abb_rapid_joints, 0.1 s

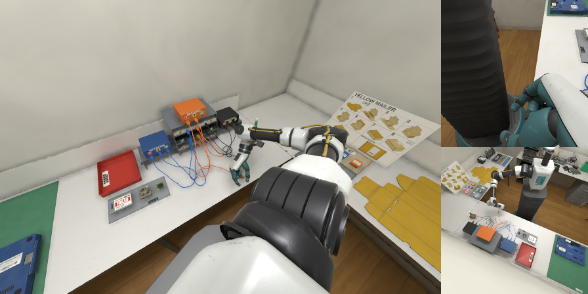R joints -22 70 95 119 -86 -60, 179 -395 119, -58 25 -78, 39 92 0, 18, tips 15 24 124, 15 70 125, 6 44 74, -10 41 66, -21 39 60. Torso joints 448. Base. Head -50 48. Camera 39 -67 748, 43 -51 -75, -77 -64 0
MoveAbsJ [-22.4,70.4,94.7,118.6,-86.0,-60.3], vmax, fine, tool0;
g_MoveTo 18.0;
Set_thumb [14.8,23.8,124.1];
Set_index [15.5,69.6,125.3];
Set_middle [6.3,43.8,74.1];
Set_ring [-9.8,40.5,65.6];
Set_little [-21.1,39.0,59.7];
Set_torso [447.5];
Set_base [0.0,0.0,0.0];
Set_head [-49.9,48.0];

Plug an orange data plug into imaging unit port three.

MoveAbsJ [-22.5,70.4,94.8,118.6,-85.9,-60.2], vmax, fine, tool0;
g_MoveTo 17.7;
Set_thumb [15.1,23.7,124.1];
Set_index [15.4,69.7,125.3];
Set_middle [6.2,43.8,73.8];
Set_ring [-9.8,40.5,65.4];
Set_little [-20.9,38.9,59.8];
Set_base [-9.3,-35.2,4.3];
Set_head [-49.7,48.1];
